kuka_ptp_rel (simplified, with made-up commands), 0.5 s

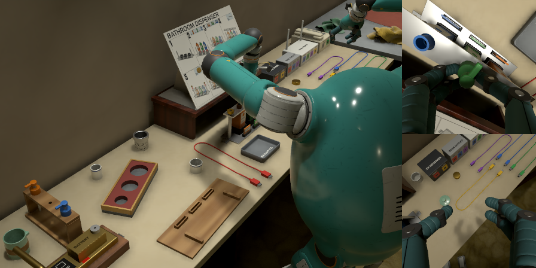R joints 138 92 -115 110 -98 63 -29, 560 -372 303, 55 -14 -82, -23 -97 0, 50, tips 0 -34 146, 12 33 147, -12 33 147. L joints 102 31 -74 67 -90 88 -152, 568 32 133, 0 0 -100, -88 48 0, 19, tips 0 18 144, 12 -22 146, -12 -13 145. Torso joints 450. Base. Camera -800 839 969, 77 -34 -54, -40 -92 0

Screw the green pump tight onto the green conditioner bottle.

R: PTP_REL {A1 0.01, A2 -0.11, A3 0.01, A4 -0.03, A5 0.00, A6 0.03, A7 0.07}
R: GRIP(50.1)
L: PTP_REL {A1 0.06, A2 0.32, A3 0.06, A4 -0.14, A5 0.05, A6 0.12, A7 -2.15}
L: GRIP(4.2)
L: SET_thumb({thumb_x 0.0, thumb_y 8.4, thumb_z 4.3})
L: SET_index({index_x 0.0, index_y -8.7, index_z 3.3})
L: SET_middle({middle_x 0.0, middle_y -3.4, middle_z 2.8})
